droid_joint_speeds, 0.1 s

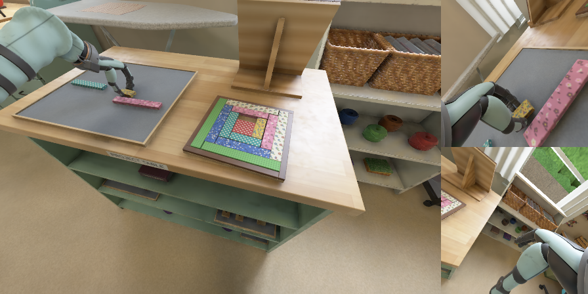R joints 152 114 -69 133 -139 152 -159, 405 -334 985, -1 10 -99, 82 -56 -7, 81, tips 13 -10 103, 18 89 104, 3 90 105. L joints 105 62 -57 56 108 -75 17, 792 293 803, 0 0 -100, -93 36 0, 22, tips 13 -22 105, 18 -56 106, 3 -56 105. Torso joints 33. Base. Camera 327 -1 1088, 64 0 -77, 0 -100 0

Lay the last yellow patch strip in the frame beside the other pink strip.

[0.00, 0.00, 0.00, 0.00, 0.00, 0.00, 0.00, 0.00, 0.000, 0.000, 0.000, 0.000, 0.000, 0.000, 0.000, 0.000, 0.000, 0.00, -0.01, 0.00, -0.02, 0.00, 0.00, -0.01, 0.93, 0.005, -0.037, -0.010, -0.003, 0.025, -0.006, 0.000, 0.010, -0.006, 0.000, 0.000, 0.000, 0.00]
